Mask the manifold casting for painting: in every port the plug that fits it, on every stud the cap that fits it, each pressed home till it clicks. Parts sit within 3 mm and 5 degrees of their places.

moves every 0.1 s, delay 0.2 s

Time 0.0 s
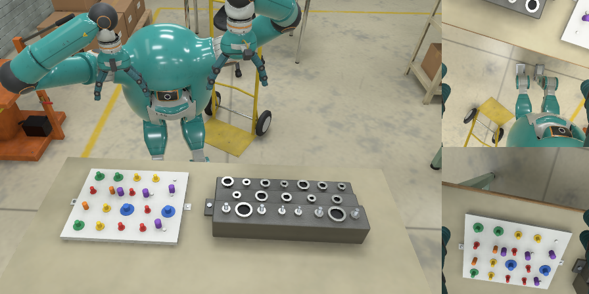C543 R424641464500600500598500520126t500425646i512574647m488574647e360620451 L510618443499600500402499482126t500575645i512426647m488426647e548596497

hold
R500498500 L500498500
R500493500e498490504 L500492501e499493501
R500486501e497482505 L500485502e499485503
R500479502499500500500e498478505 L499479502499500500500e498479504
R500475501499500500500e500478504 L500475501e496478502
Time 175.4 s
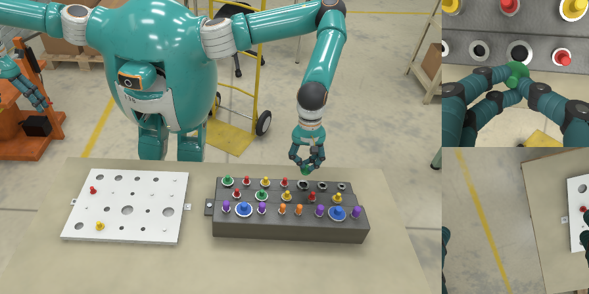C543 R355636445500600500597500477126t500425646i512574647m488574647e308588503 L561676417511599493401511506000t500509644i512488647m488500643e578591487

L500514497500500498500
L501510501
L500508501
L500508500t500490496
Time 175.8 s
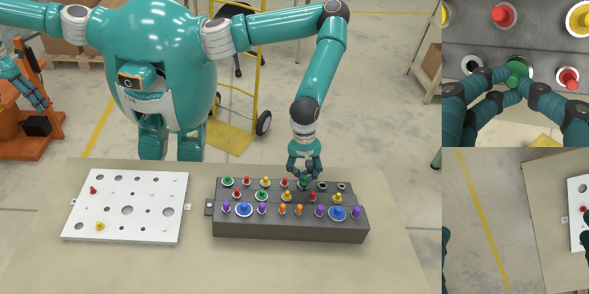C543 R355636445500600500597500477126t500425646i512574647m488574647e308588503 L561683415515599493401516506000t500509644i512488647m488500643e577591480

L499508499
L500509500
L500510500
hold
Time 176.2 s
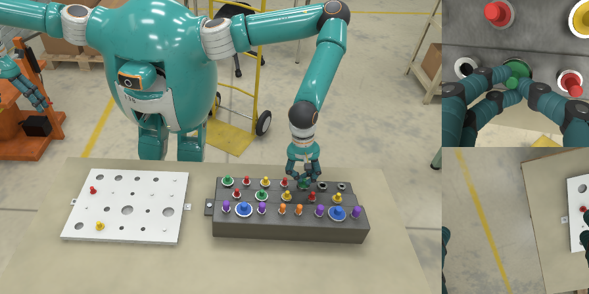C543 R355636445500600500597500477126t500425646i512574647m488574647e308588503 L561686415515599493401516506000t500509644i512489647m488500643e577590478

L501507500t500488495i500514495
hold
hold
L502501500
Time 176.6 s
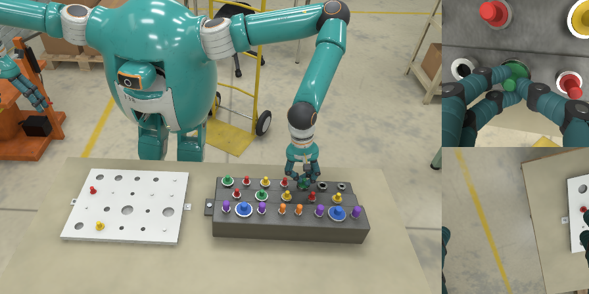C543 R355636445500600500597500477126t500425646i512574647m488574647e308588503 L560687415515599493401516506000t500507643i512488647m488500643e577590477

L501497500
L501497500
hold
hold
hold
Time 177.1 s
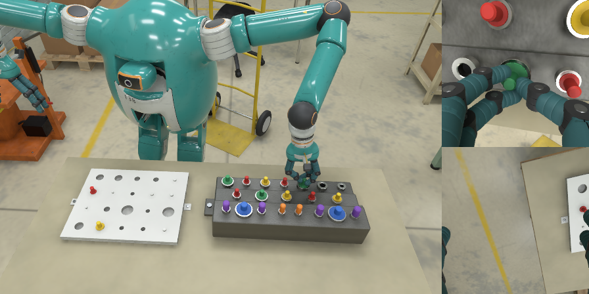C543 R355636445500600500597500477126t500425646i512574647m488574647e308588503 L560686415515599493401515506000t500508644i512488648m488500643e577590478

L500500500t500491495i500511495m500503499
Lt500497499i500504499m500501500
L500499500t500501500i500499500m500499500
L500497500t500502500i500498500m500498500
L500490500t500503500i500497500m500496500
L498484500t500499500i500501500m500499500e502503509
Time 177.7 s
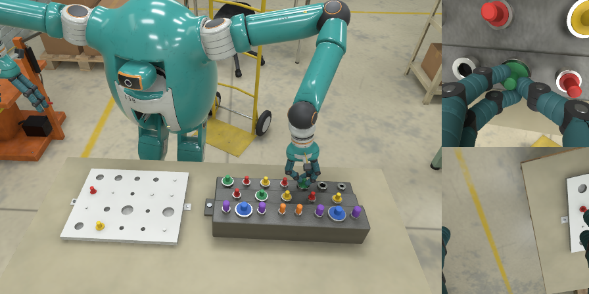C543 R355636445500600500597500477126t500425646i512574647m488574647e308588503 L560686415515599493401516506000t500510645i512487648m488499643e577590478

L488481498t500504500i500496500m500494501e501503504
L476481495t500506500i500496499m500490502e499500494
L463486492i500497498m500489502e497499480
L453490489500500501500t500504501m500491502
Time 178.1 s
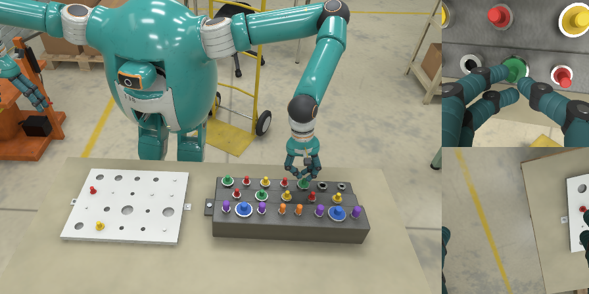C543 R355636445500600500597500477126t500425646i512574647m488574647e308588503 L557679414515599493401516506006t500512645i512484648m488495644e577591479

L449496489i500500499
L448499489500500501500m500497501
L448500489
L448500489500500501500
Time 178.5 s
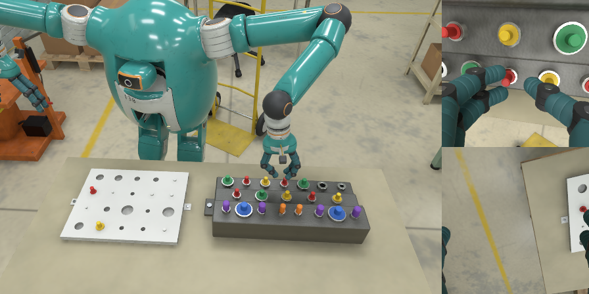C543 R355636445500600500597500477126t500425646i512574647m488574647e308588503 L537675410515599493401515506017t500518646i512483646m488485646e573589463

L449500489m500499500e474493454
L448501489500500501500e470492455
L449500489500500502500e467494458
L449501489
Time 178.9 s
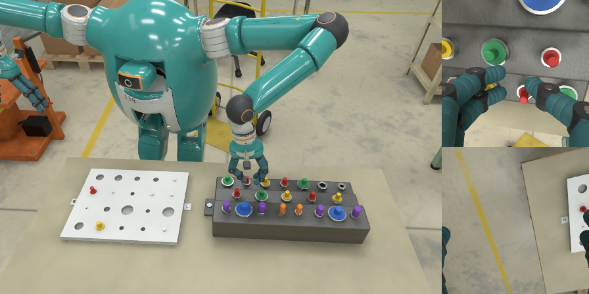C543 R355636445500600500597500477126t500425646i512574647m488574647e308588503 L514675406514599493401514506018t500518646i512483646m488484646e562586442

L449501489
L448502489
L449502490499500501500e458500469
L449504490e456501472
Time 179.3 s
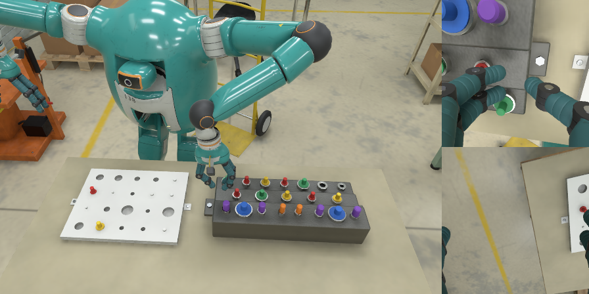C543 R355636445500600500597500477126t500425646i512574647m488574647e308588503 L491676401513599494401513506018t500518646i512483646m488483646e545586425

L449505489500500501500e456504475
L449506489500500502500e454508478
L449507489e455508482
L450507490
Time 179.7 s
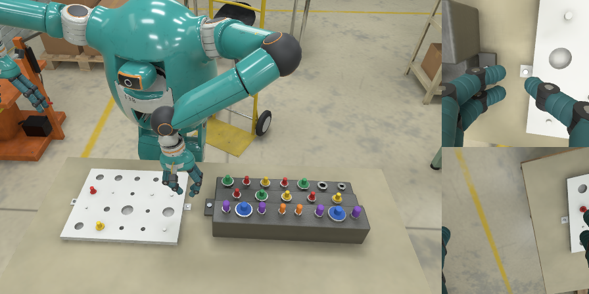C543 R355636445500600500597500477126t500425646i512574647m488574647e308588503 L468677397512599494401512506018t500518646i512483646m488483646e525588414

L449507490
L449507489
L450507489499501501500
L450507490
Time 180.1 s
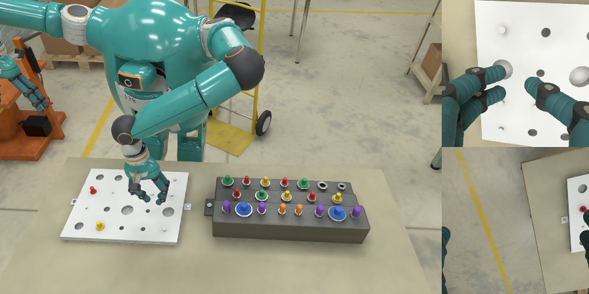C543 R355636445500600500597500477126t500425646i512574647m488574647e308588503 L446680393511599494401512506018t500518646i512483646m488483646e504593409

L450507490499500502500
L450507490
L457506491
L466504493
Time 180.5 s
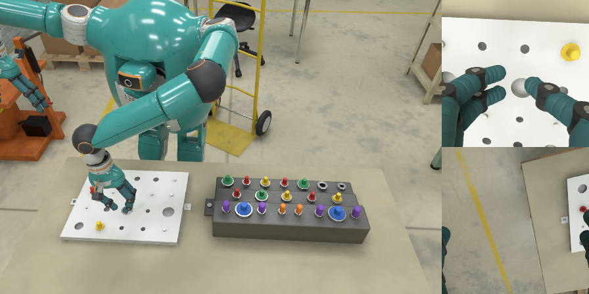C543 R355636445499600500597500477126t500425646i512574647m488574647e308588503 L424684388510599493401510506018t500518646i512483646m488483646e483600409

L482502496
hold
L500500499500500501500
hold
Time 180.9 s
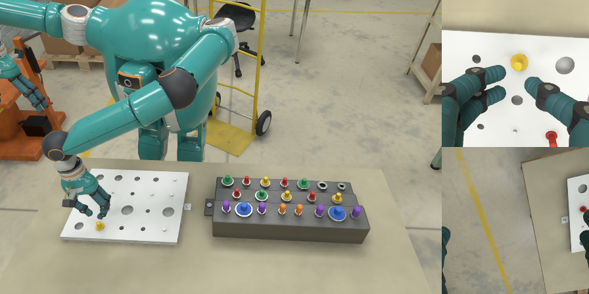C543 R355636445500600500597500477126t500425646i512574647m488574647e308588503 L412685386510599493401510506018t500518646i512483646m488483646e474604411

hold
L500509500
L500518500
L500521501e496509501
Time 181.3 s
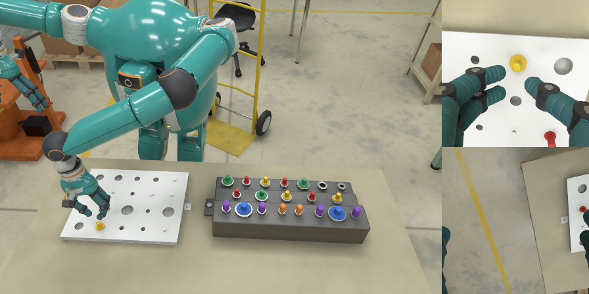C543 R355636445500600500597500477126t500425646i512574647m488574647e308588503 L412685386509599493401509506018t500518646i512483646m488483646e474605411

L500517500t500495500i500504500m500504500
L500512500
L501509500t500494500i500505500m500504500
L500505500t500494500i500505500m500505500
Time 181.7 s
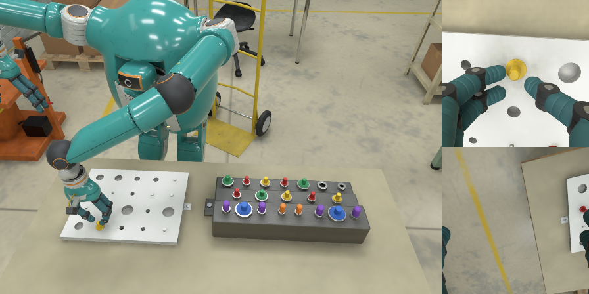C543 R355636445500600500597500477126t500425646i512574647m488574647e308588503 L412693386509599494401509506014t500515646i512484646m488485646e472609411

L500502500t500494500i500505500
Lt500500499i500499500m500505500
Lt500501499i500500499m500505500
Lm500505500
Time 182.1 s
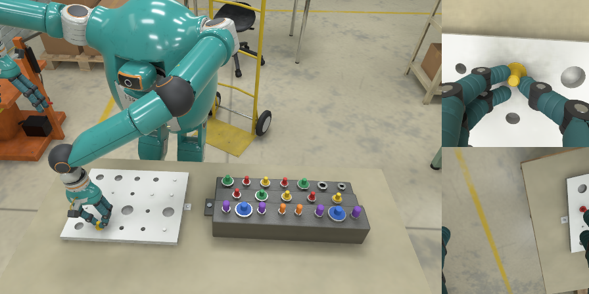C543 R355636445500600500597500477126t500425646i512574647m488574647e308588503 L412695386509599493401509506005t500510646i512487647m488490646e472609411

L500497500t500496499i500503499m500501499
L500492500t500491497i500507498m500504498
L501486500t500486494i500511496m500507496
L505482501t500486493i500513495m500508496
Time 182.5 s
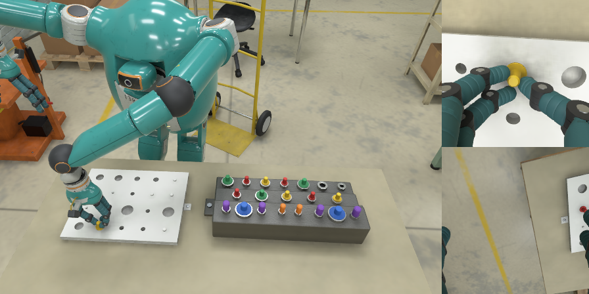C543 R355636445500600500597500477126t500425646i512574647m488574647e308588503 L412694386509599493401509506002t500510645i512487646m488494646e473608411

L520479504t500488494i500514495
L537479507
L547483509t500489495i500515494
L549487510
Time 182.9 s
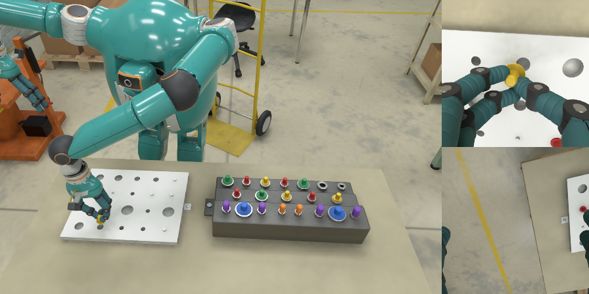C543 R355636445500600500597500477126t500425646i512574647m488574647e308588503 L418686387509599493401509506000t500507644i512487647m488499644e483600409

L550490510
L550490510
L550489510e547483508
L551489510e547483512
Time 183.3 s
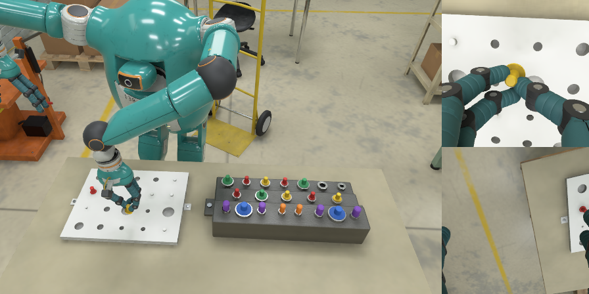C543 R355636445500600500597500477126t500425646i512574647m488574647e308588503 L440681391508599493401509506000t500507644i512487647m488499644e505593409

L551489510
L551489510
L551490510
L550490510
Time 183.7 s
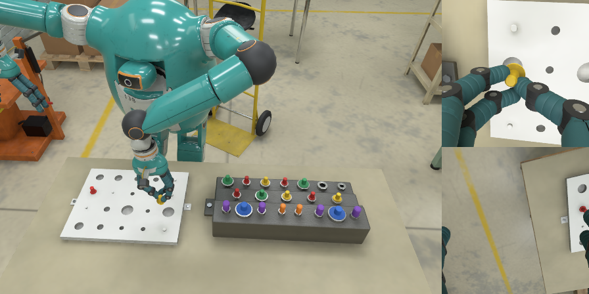C543 R355636445500600500597500477126t500425646i512574647m488574647e308588503 L462676395508599493401509506000t500507644i512487647m488499644e526587415

L550492510
L551495510e543497531
L552498511e540498534
L551499510
